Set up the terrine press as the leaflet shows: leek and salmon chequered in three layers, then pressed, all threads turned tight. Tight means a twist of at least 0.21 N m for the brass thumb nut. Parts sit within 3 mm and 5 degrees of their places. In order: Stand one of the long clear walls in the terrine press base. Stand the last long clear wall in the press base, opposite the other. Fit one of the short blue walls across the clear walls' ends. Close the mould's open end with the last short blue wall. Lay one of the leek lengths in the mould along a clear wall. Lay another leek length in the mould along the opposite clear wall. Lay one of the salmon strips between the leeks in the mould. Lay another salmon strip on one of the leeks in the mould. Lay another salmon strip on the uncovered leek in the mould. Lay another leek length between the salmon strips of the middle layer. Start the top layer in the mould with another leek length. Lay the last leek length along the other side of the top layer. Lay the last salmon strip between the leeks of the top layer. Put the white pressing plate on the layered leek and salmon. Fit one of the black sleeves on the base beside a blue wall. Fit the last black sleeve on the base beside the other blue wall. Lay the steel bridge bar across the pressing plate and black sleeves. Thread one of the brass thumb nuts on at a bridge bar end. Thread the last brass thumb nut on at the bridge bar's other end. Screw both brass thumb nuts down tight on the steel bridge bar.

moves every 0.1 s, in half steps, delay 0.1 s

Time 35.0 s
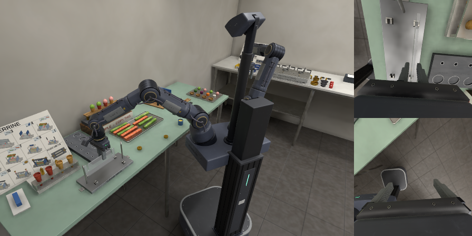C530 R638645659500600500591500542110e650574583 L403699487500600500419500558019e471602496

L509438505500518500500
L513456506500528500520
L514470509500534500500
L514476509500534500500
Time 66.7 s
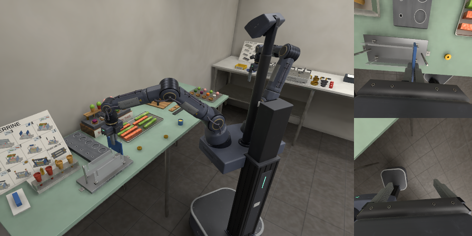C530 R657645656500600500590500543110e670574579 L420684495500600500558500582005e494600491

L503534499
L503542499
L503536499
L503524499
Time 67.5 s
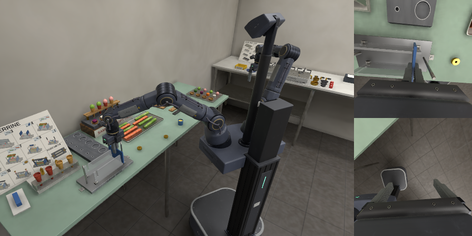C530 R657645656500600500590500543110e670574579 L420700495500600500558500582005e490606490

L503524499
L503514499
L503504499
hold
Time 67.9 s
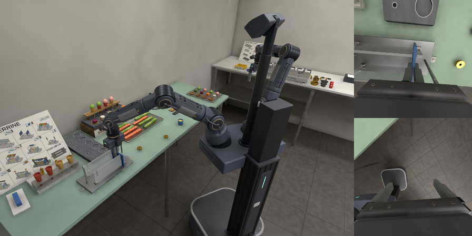C530 R657645656500600500590500543110e670574579 L420703495500600500558500582005e489608490

hold
L503498499500500500515
hold
hold
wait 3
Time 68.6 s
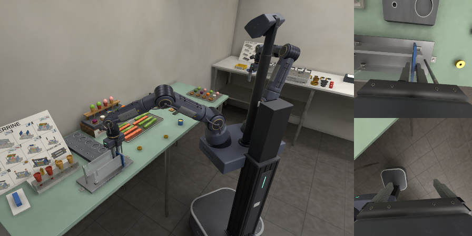C530 R657645656500600500590500543110e670574579 L420704495500600500558500581020e489608490

hold
hold
L503484499
L503468499e509488497
L502442501e516480497
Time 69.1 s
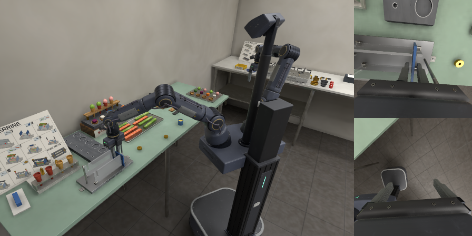C530 R657645656500600500590500543110e670574579 L420701495500600500558500581020e490607490

L503420499500498500500
L501408496500492500500
L503416497501486498500
L502448494500476500500
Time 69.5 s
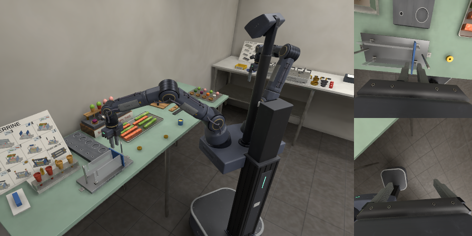C530 R657645656500600500590500543110e670574579 L420682495500600500553500585020e495600491

L503482492500468500520
L501498492500464500500
L500500494500464500500
L503500492500464500500
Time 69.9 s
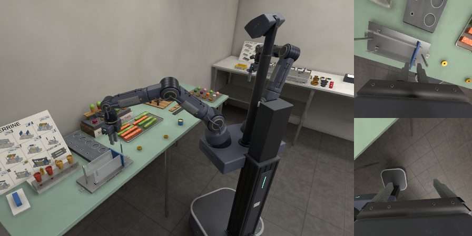C530 R657645656500600500590500543110e670574579 L420680493500600500530500596020e495599492

L503498492500464500500
L503498492500464500500
L503498492500466500500
L501498492500466500500
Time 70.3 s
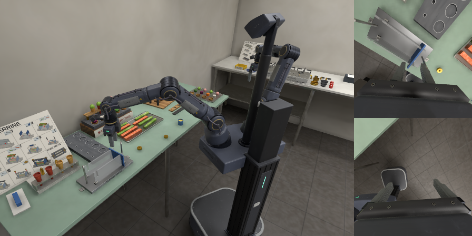C530 R657645656500600500590500543110e670574579 L420680492500600500503500600040e495599493

L500498494500464500500
L502498494500466500500
L503498492500470500500
L502498494502480501500
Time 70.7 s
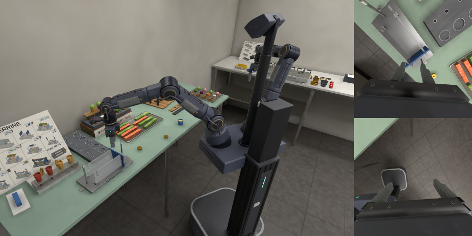C530 R657645656500600500590500543110e670574579 L420680490500600500477500597040e495599494

L503498497500488500500
L503498497500494500500
hold
hold
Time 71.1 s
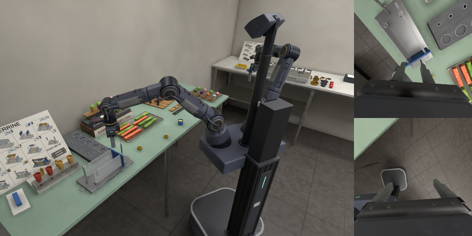C530 R657645656500600500590500543110e670574579 L420680490500600500472500596040e495599494

hold
B503498496
B511493485
B523485469
B534476454
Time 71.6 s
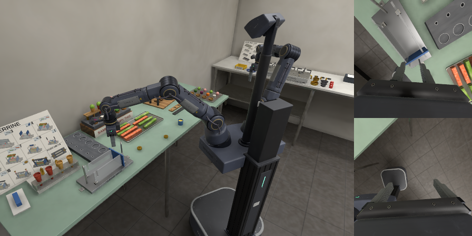C530 R662644657500600500591500540110e674574582 L419681499500600501475499597040e494599505

L503496509497498501500 B541470443
B546466436
B547466434
B547466433
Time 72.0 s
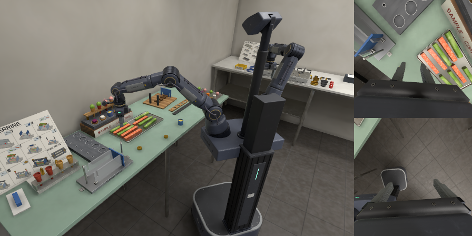C530 R690645668500600500597500523110e688574592 L423680556500600500491500600040e498598550

B542469440
B536474450
B525482465
B513491481
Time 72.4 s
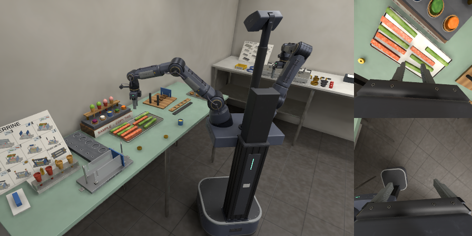C530 R718645674500600500600500507110e702574598 L436680608500600499509501600040e507599586

B507497490
B513498485
B526495470
B540491454
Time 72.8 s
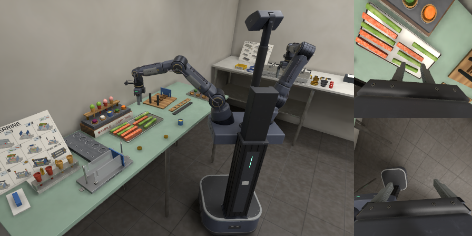C530 R724644672500600500600500502110e705574600 L439680621500600500513500599040e509599599

B550488442
L504496506 B554487437
B556486434
B554487436
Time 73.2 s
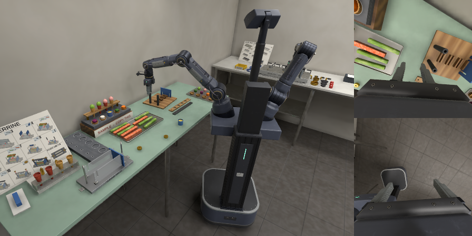C530 R746645677500600500599500484110e714574608 L456680678500600500531500595040e522599643

B550488440
B540491452
B531493463
B516497481
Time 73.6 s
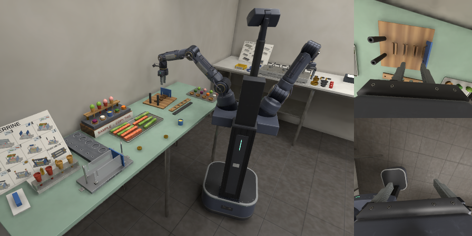C530 R766645675500600500595500467110e722574612 L481680725500600500547501588040e538599676

hold
hold
hold
hold
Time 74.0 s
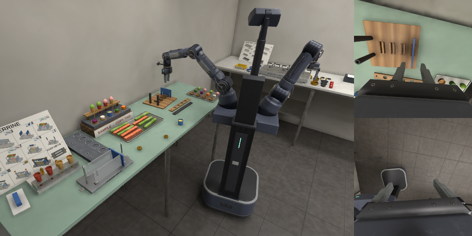C530 R768644674500600500594500465110e722574612 L484680729500600500548500588040e539599679

hold
hold
hold
hold
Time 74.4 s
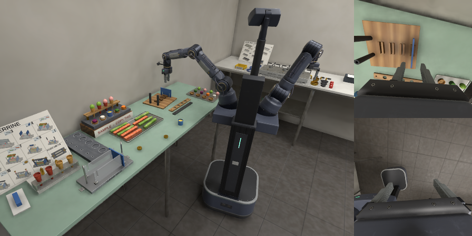C530 R768645675500600500594500465110e723574612 L484680730500600500548500588040e539599679

hold
hold
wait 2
L499508497
L496522499
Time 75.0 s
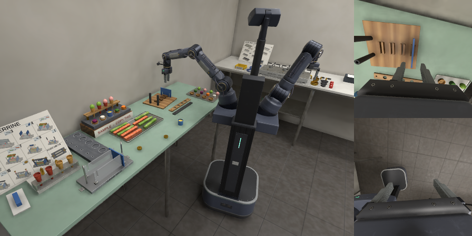C530 R768645675500600500594500465110e723574612 L484681729500600500548500588040e539599679

R501500498 L494542500
L491556501
L492558499
L492548499
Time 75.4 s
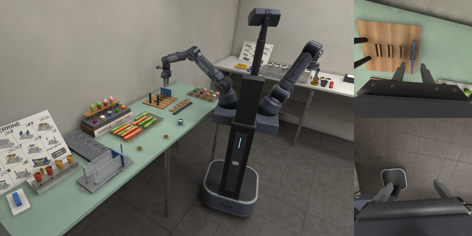C530 R768645675500600500594500465110e723574612 L482692730500600500548500588040e536604681

L496540499
L501534498501498503500
L501530498
L501530498500500500500
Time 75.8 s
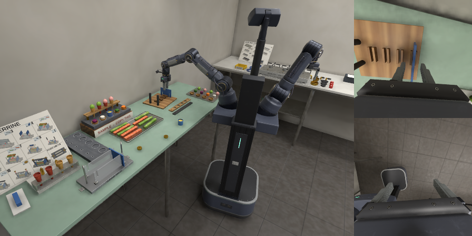C530 R768645675500600500594500465110e723574612 L481701730499600500548500588040e534608682

L501522498
L503514497
hold
L501500498
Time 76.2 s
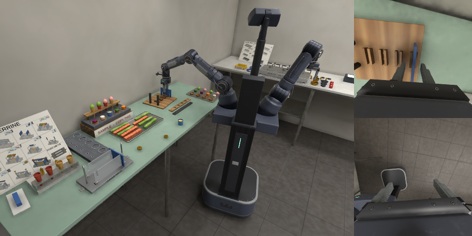C530 R768645675500600500594500465110e723574612 L482705730500600500548500588040e533609683

hold
L501498498500500500460
hold
hold
hold
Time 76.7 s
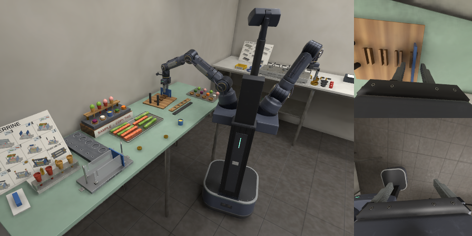C530 R768645675500600500594500465110e723574612 L481705730499600500548501588029e533610683

hold
hold
hold
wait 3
L501484498
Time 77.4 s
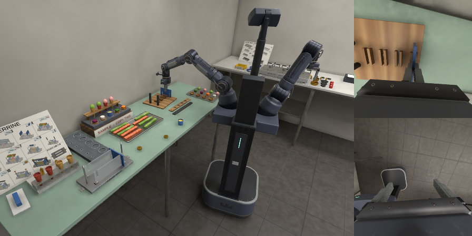C530 R768645675500600500594500465110e723574612 L481705730500600500548501588005e533610683

L501466496
L500442494500506500500
L498424487500512500500
L495432477500522500500
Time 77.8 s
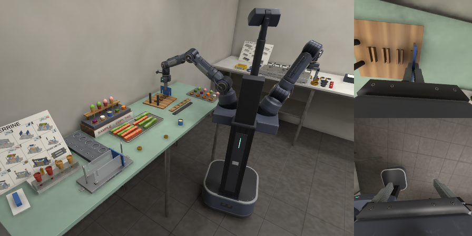C530 R768645675500600500594500465110e723574612 L481696729499600500551501586005e535604681

L493450470500532500500
L492460466500536500500
L494464468500536500500
L494464468500536500500e501484471
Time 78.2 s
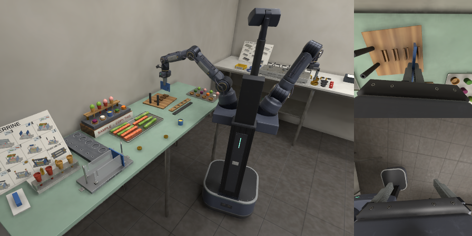C530 R768645675500600500594500465110e723574612 L480685723499600500569501572005e537599676

L492464466500536500500e501486471
L492462466500536500500
L494464468501534498500
L492464468500534500500
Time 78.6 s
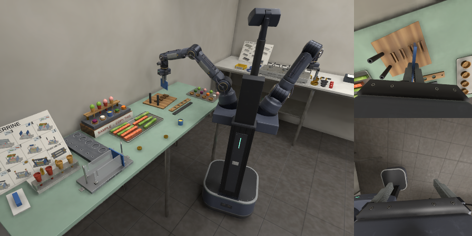C530 R768645675500600500594500465110e723574612 L478677717499600500586500550005e538596670

L492466468500534500500
L493466470500534500500
L495468471500530500500
L497478478500522500500
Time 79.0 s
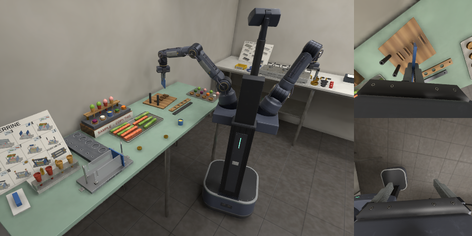C530 R768645675500600500594500465110e723574612 L476670710500600500596500526005e539594667

L498486487500514500500
L500492494
hold
L501498498
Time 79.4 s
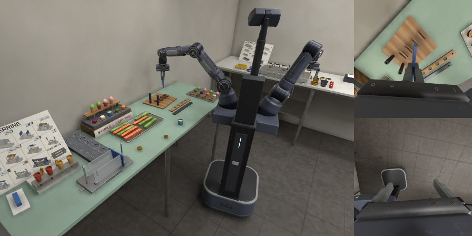C530 R768645675500600500594500465110e723574612 L476668708500600500598500518005e540593666

hold
hold
B494502506
B482504517
B469507529
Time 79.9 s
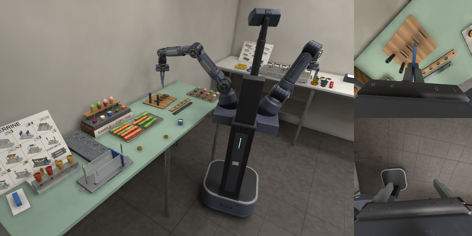C530 R766645676500600499595500468110e721574611 L472668702499600500598501520005e537593661

B459509539
L497498495 B449511548
B444512554
B439513559
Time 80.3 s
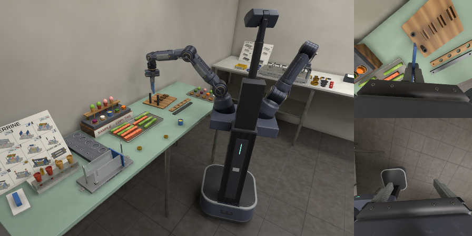C530 R745645673500600500598500481110e710574604 L450668658500600500594500534005e521593627

B440512557
B441512556
B447511551
B453510545
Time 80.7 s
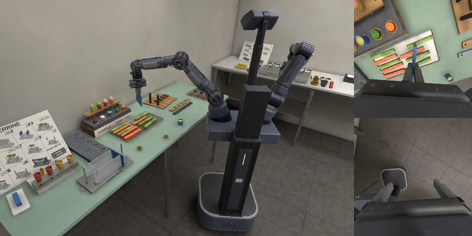C530 R721645667500600500600500498110e699574594 L434668603500600500587500549005e508593585

B464508535
B475506524
B488503512
B495504507
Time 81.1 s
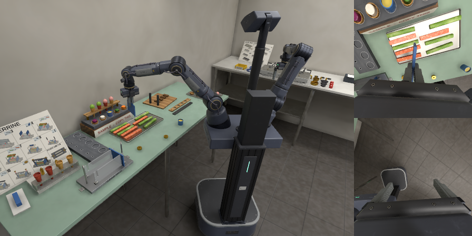C530 R711644663500600500600500506110e694574589 L429668577500600501583500556005e505593565

B492511513
B483522525
B475531536
B469538545
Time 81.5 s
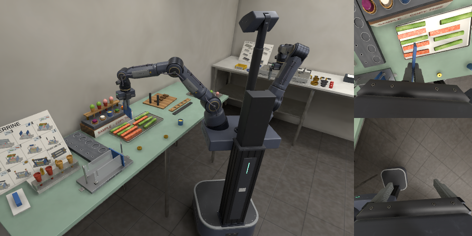C530 R696645663500600500599500513110e684574586 L421668557499600500579501562005e497593550

B463543553
B460546557
B460547558
B461546557
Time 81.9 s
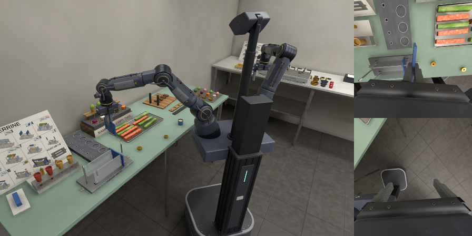C530 R659645656500600500596500530110e660574579 L406668505500600500567500574005e482593511

B465542551
B470536544
B475529535
B483520524
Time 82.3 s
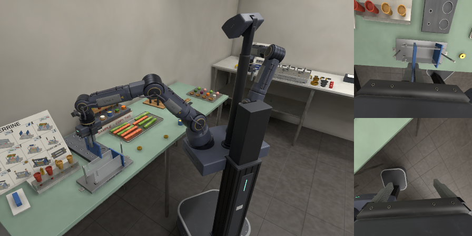C530 R631644646500600500591500542110e643574571 L400668462500600500557500582005e476593479

B492510512
hold
hold
hold
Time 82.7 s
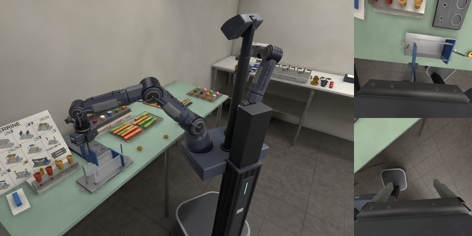C530 R627645645500600500590500544110e640574569 L401667457499600500555500584005e476593474

hold
hold
hold
hold
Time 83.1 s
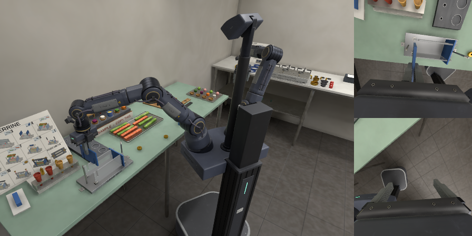C530 R627645645500600500590500544110e640574569 L400668456500600500555500584005e475593474

L501508504
L496524511500502500500
L491542520500504500500
L489552526500504500500
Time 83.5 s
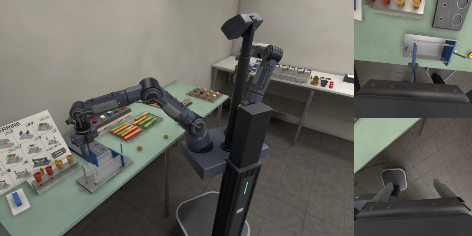C530 R627645645500600500590500544110e640574569 L399673459500600500556500583005e473595474

L491546520
L496530513500502500500
L500514506
L501502503
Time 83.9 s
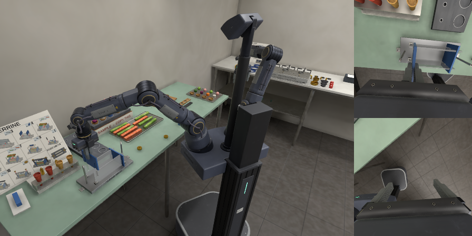C530 R627645645500600500590500544110e640574569 L397681462500600500557500582005e471597474

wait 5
L503498499
hold
hold
L503508499
L502518501
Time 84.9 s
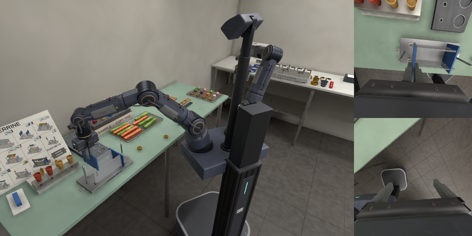C530 R627645645500600500590500544110e640574569 L397682462500600500557500582005e470598474

L500530500
L501538498
L503542499
L504540501
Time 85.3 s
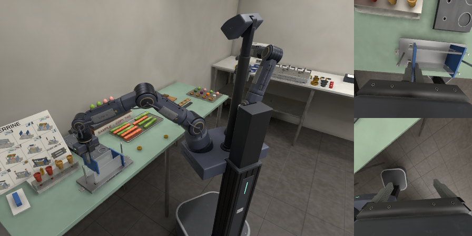C530 R627645645500600500590500544110e640574569 L397690462500600500557500582005e468600473

L502534501
L502530501
L502536501
L503544499
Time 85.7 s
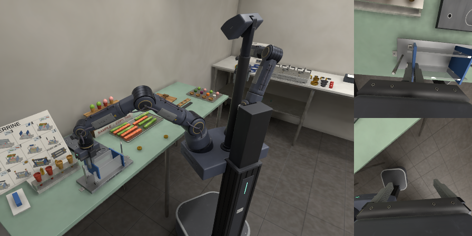C530 R627645645500600500590500544110e640574569 L397698462500600500557500582005e466604472

L503534499
L503520499
L503506499
hold
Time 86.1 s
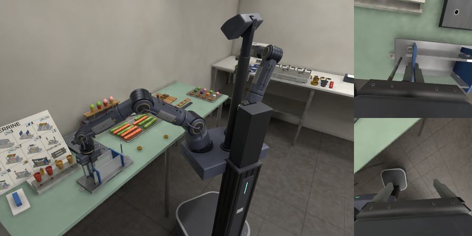C530 R627645645500600500590500544110e640574569 L397704462500600500557500582005e465606471

hold
L502498501502500501515
hold
hold
hold
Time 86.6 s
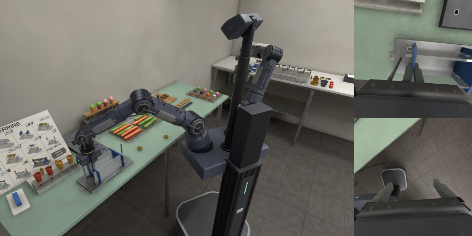C530 R627645645500600500590500544110e640574569 L397704462500600501557499582005e465606471

hold
hold
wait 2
L503486499
L503468499
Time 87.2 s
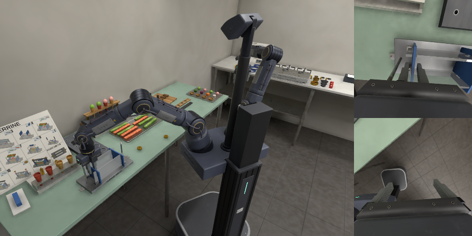C530 R627645645500600500590500544110e640574569 L397703462500600501557499582020e465606471

L501440498
L502420501e523470506
L506408508500498500500e527464509
L513414519498494499500
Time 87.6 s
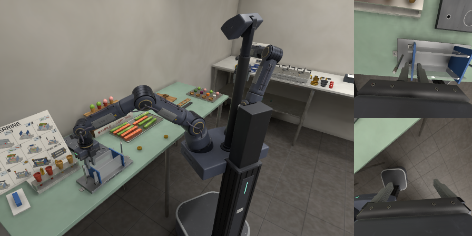C530 R627645645500600500590500544110e640574569 L397690463500600501557500582020e470599473

L523452550500484500500
L535492579500474500510
L540508594500470500500
L542510594500470500500
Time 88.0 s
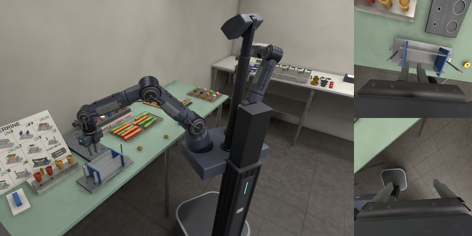C530 R627645645500600500590500544110e640574569 L403682475500600500545500589020e475590480

L542510594500470500500
L541508592501470498500
L542510594503470499500
L541510592502470501500
